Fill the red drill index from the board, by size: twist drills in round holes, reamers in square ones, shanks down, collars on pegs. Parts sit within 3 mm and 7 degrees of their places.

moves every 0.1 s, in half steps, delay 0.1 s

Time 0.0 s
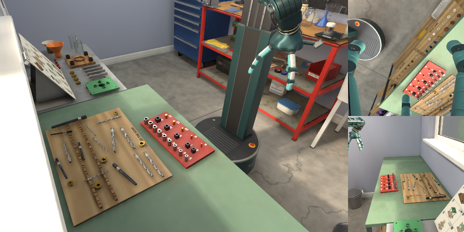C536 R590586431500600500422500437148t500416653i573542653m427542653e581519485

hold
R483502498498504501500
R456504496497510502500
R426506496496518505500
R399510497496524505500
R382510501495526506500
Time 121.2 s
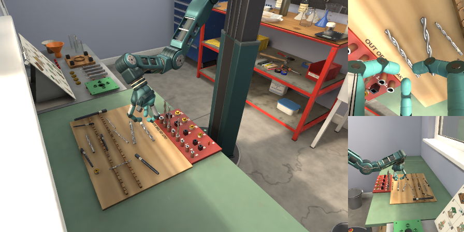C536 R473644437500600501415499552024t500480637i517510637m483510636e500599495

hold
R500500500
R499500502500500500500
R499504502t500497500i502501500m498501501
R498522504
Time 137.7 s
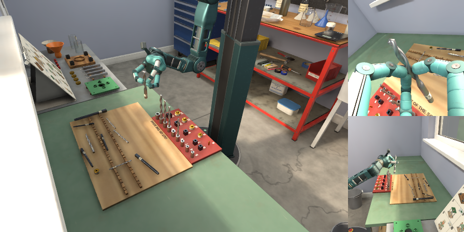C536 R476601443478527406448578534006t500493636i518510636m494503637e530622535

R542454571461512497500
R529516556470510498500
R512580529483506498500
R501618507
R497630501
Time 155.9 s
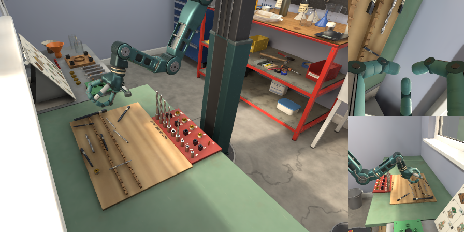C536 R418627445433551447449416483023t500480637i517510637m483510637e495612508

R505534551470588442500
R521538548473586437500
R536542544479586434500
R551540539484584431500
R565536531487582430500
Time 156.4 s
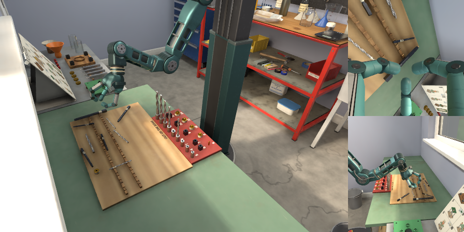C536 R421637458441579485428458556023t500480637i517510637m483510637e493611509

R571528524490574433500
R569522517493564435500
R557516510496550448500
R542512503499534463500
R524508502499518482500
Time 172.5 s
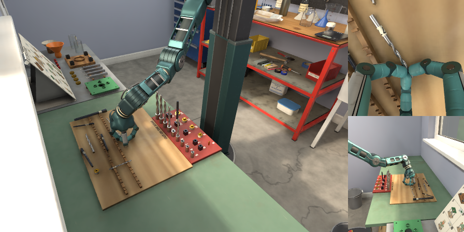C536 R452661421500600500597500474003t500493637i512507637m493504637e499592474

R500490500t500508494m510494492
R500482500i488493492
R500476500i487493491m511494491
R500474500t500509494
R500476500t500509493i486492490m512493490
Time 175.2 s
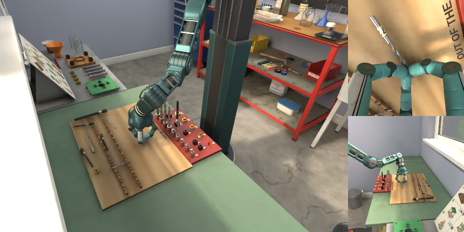C536 R470659422500600500588500453002t500494637i513507637m494504636e508597475

hold
hold
hold
Rt500509492m512493489
Rt500503495i490494493m506496493
Rt500494499i498499498m497502498
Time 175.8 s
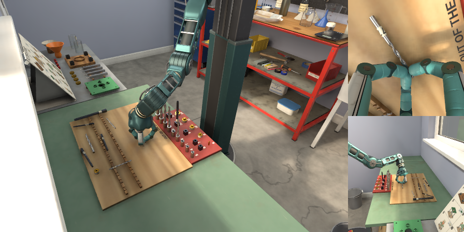C536 R470661422500600500588500453002t500494637i513507637m494504636e508597475

Rt500490500i502501500m492505500
Rt500490501m491505500
Rt500493501i503502501m492504501
Rt500498500i502501500m497502501
Rm500500501
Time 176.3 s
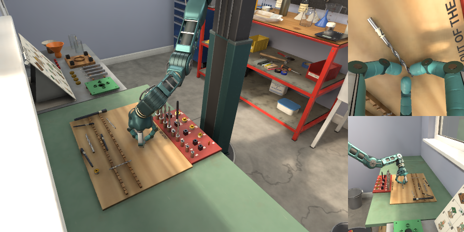C536 R470661422500600500588500453019t500482637i514508637m485509636e508597475

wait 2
R499474494497506500500
R497448485490512500500
R495434465471532497500
R495436449455554492500
R491444441445570489500
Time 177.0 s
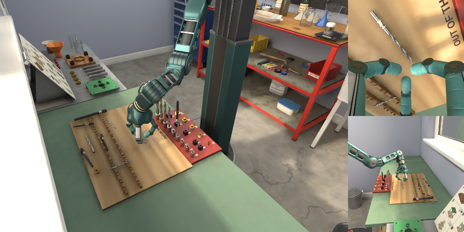C536 R470652418500600490582494443018t500483636i515509636m485509637e507597475

R485456442444580486500
R479470452450584483500
R475474461452588480500
R472480475458590476500
R469486488464592474500
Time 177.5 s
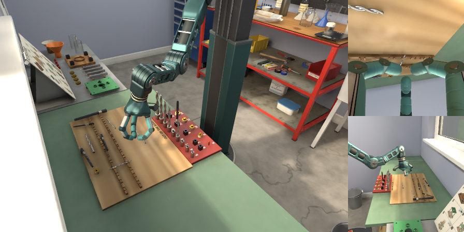C536 R465640403488585448523451416018t500483636i515509636m485509637e503597477

R469494501473592470500
R473502511478592467500
R480508522483594463500
R486512533489594460500
R499514540497592456500
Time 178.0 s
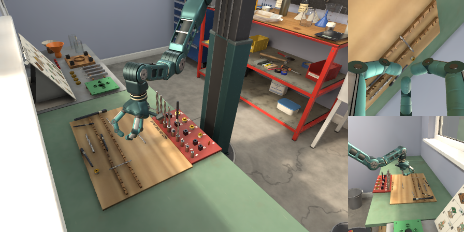C536 R457639404464578449443438445018t500483636i515509636m485509637e500598480

R508516545502590453500
R522518549507588449500
R534518550513584446500
R542512547517576447500
R546510542519566451500
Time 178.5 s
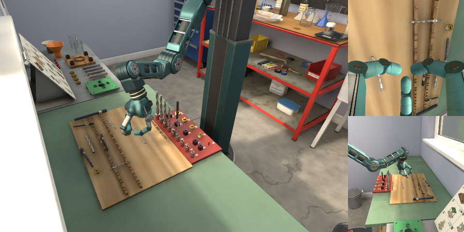C536 R462644416473594481404475511018t500483636i515509636m485509637e496599483

R540510533517548463500
R530510524514532473500
R517506511507518485500
hold
R500500500
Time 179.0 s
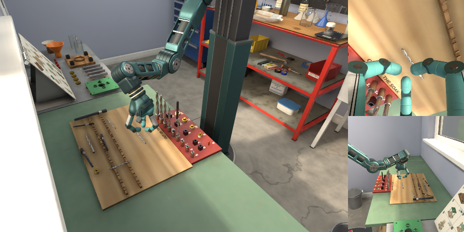C536 R471646424499600500412499547018t500483636i515509636m485509637e495599485

R500500500500500500500
hold
R500504500
R498522499500496500500
R500544500500492500500
R500550500500492500500
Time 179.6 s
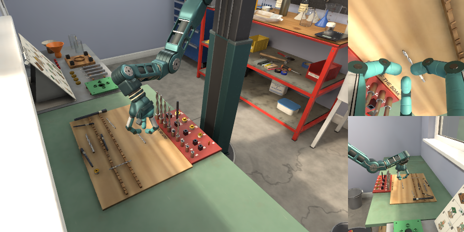C536 R471650424500600500411500546018t500483636i515509636m485509637e495600485

R500546500
R498536499500498500500
R500530500
R500520500
R500516500
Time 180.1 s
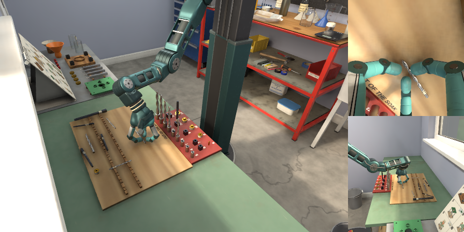C536 R471660424500600500410500544018t500483636i515509636m485509637e494599485

hold
R500502500
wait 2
Rt500505500i496498500m505497500
hold
Rt500505500i496498500
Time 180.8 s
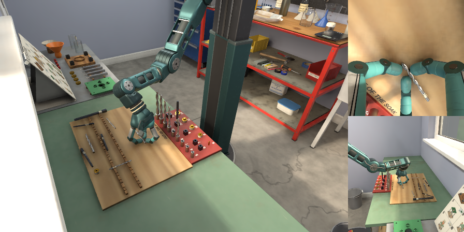C536 R471661424500600500410500544014t500485636i514508636m487507637e494599485

Rt500504500i496498500m505497500
Rt500504500i499500500
Rt500505500m505497500
Rt500505500i500500499m505497499
Rt500503500i499499499m502499499
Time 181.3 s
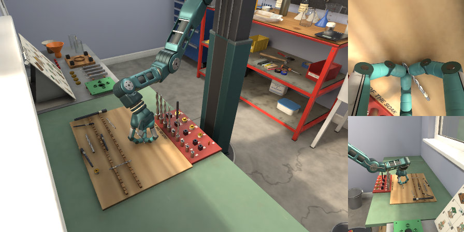C536 R471661424500600500410500544005t500491637i513507637m492504637e494599485

Rt500502497i494496496m505497496
hold
Rt500503497i493496496m506497495
Rm506497496
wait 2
R492478491496490512500
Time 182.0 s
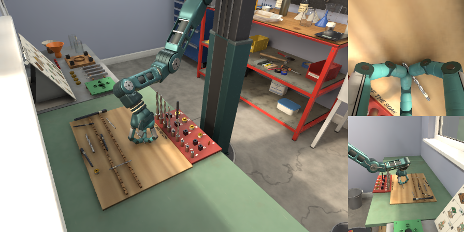C536 R471661424500600500410500544004t500492636i512507636m493504637e494599485

R484456479491476527500
R473454463486458546500
R468462451484440561500
R472464442486428571500
R481462438489422574500
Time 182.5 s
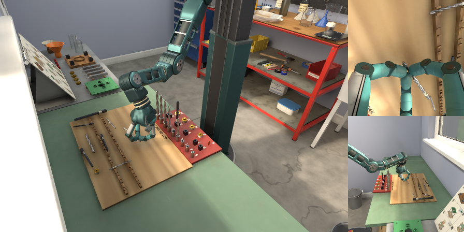C536 R465653417471595486405474517004t500492636i512507637m493504637e499601483

R492460437494416575500
R503456438499414574500
R520454444511414573500
R531454448516416572500
R542458457523418573500
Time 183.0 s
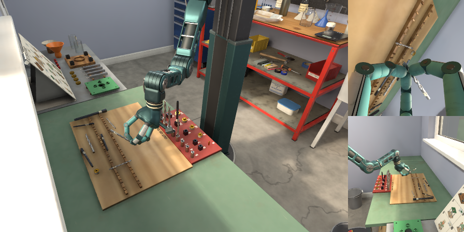C536 R463641399443563447453422459004t500492636i512507637m493504637e511605483

R548464466529420572500
R554470477538424571500
R557474484543428574500
R558480492549434576500
R554484503552438575500
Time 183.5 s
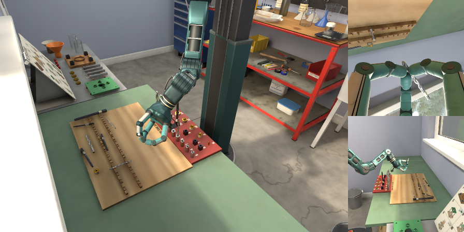C536 R477631390456548424545439435004t500492636i512507637m493504637e521608486

R551486513558444578500
R546486519560450579500
R541482525564456580500
R536478532564462583500
R532474536566468584500
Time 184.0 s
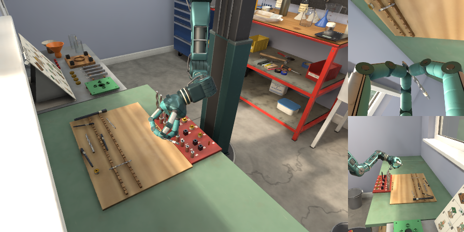C536 R490627394456557431589522461004t500492636i512507637m493504637e530612491

R531468538566476587500
R530462539567484590500
R533464542564490590500
R541472541561498593500
R548486539556504594500
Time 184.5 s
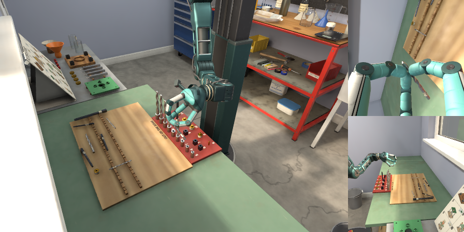C536 R498618405424545453544589514004t500492636i512507637m493504637e536615498

R550520533544504582500
R547554528531502564500
R531566519515498538500
R513556513505496519500
R502532507
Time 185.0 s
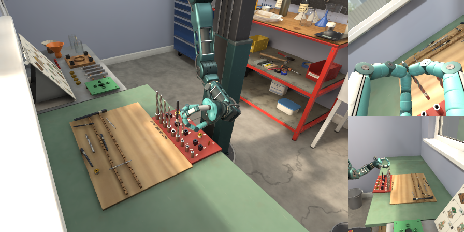C536 R510624413407502464484587547004t500492636i512507637m493504637e540616501

hold
hold
hold
R500506500501502496500
R500512500502502491500
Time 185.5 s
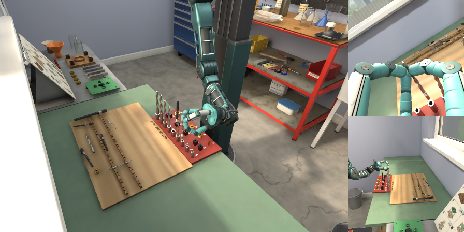C536 R510628414407500463481586547004t500492636i512507637m493504637e541616500

R501512498
R500512500
R500512500
R500510500
hold
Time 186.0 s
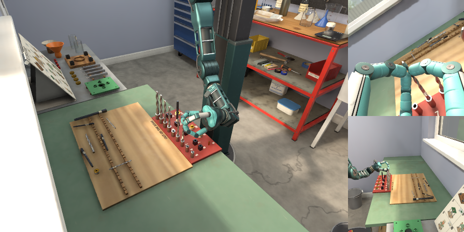C536 R510631414407503464485587547004t500492636i512507637m493504637e541615499

hold
R500500500
hold
R500502500
R500510500
R500520500
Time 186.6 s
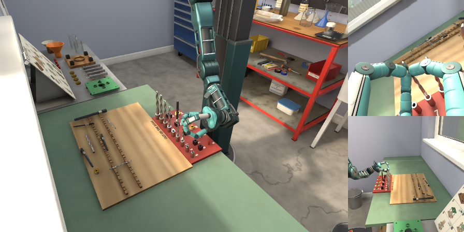C536 R510632414407503464485587547004t500492636i512507637m493504637e542615498

R500524500
R500524500
R500516500
R499510502
R500504500
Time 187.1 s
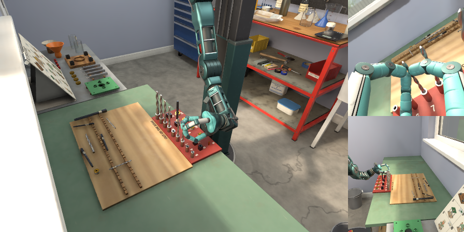C536 R510638414407503464485587547004t500492636i512507637m493504637e543612494

R500502500
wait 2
Rt500503498i494497497m504498496
Rt500498499i497498498m499500498
Rt500493500i501501499m494503499
Rt500491501i502501500m493504500
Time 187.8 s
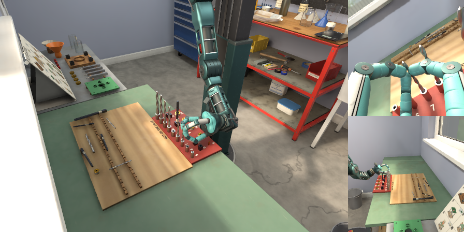C536 R510638414407503464485587547005t500491636i512507637m492504637e543612493

Rt500492501i503502500m493504500
Rt500496500
Rt500499499i501501500m498501500
hold
Rt500501500
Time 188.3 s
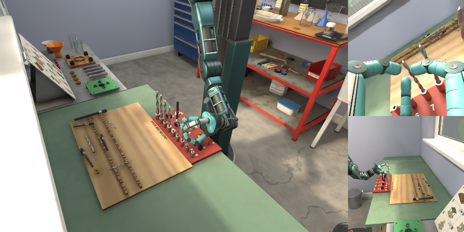C536 R510638414407504464485587547019t500482636i515509636m485509637e543612493

hold
hold
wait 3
R526490506498500499500
R551480510493502492500
R564472510479506472500
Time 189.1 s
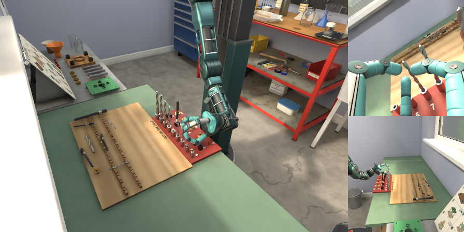C536 R512637414407504464485587547018t500483637i515509636m485509637e544612494

R556472504462512449500
R521482486448514430500
R482490465439518423500
R451490453431522424500
R436484446424524429500
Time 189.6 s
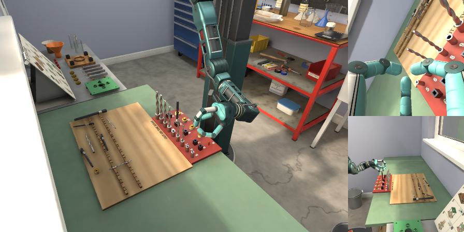C536 R520633412413535466534593512018t500483637i515509636m485509637e549609491

R421474444419528438500
R411464448417532443500
R398454454415536449500
R388448461413540455500
R382444471412542460500
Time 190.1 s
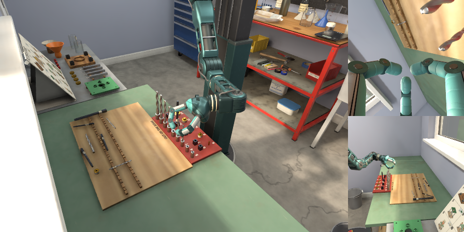C536 R499626398429551452569543442018t500483637i515509636m485509637e540604480

R379442482412544465500
R380444496417546469500
R378444507419548473500
R377448522419550476500
R377454532422552478500
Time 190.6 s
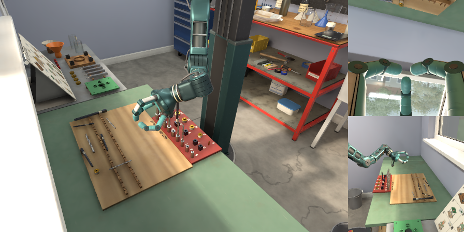C536 R467611394421534449539463416018t500483637i515509636m485509637e525599473

R380460544425556478500
R381464555424558480500
R386472568425560481500
R393482576427564479500
R397492584425568478500
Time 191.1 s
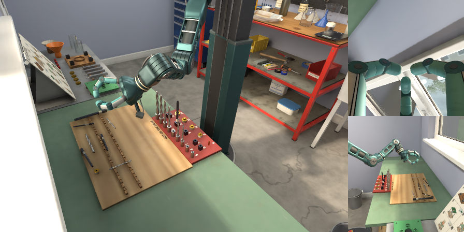C536 R435600408406522475490411456018t500483637i515509636m485509637e508594472

R404502590426570477500
R416512594429572476500
R426518595430576475500
R442530592431578470500
R454536586433578469500
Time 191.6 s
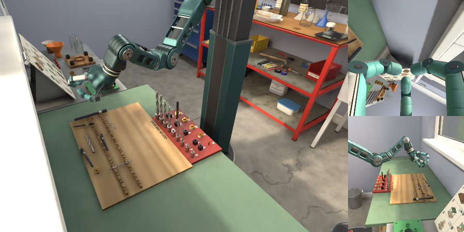C536 R410602433411541518467412535018t500483637i515509636m485509637e491590477

R464540579434578467500
R474544571436578464500
R482546560439576461500
R488550550439576458500
R494558539438574455500
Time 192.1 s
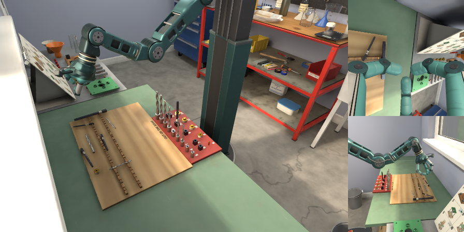C536 R402614453452581533495460591018t500483637i515509636m485509637e476587488

R497570529441572455500
R501588521452558464500
R503598515463544473500
R507586508480526484500
R505562504492510494500
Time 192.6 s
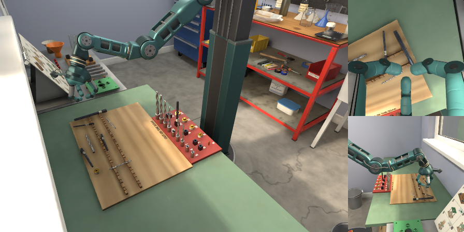C536 R403635460498600503543498590018t500483637i515509636m485509637e470591502

R503532503
R502510501
hold
hold
R497522497t500495500i504502500m496502500
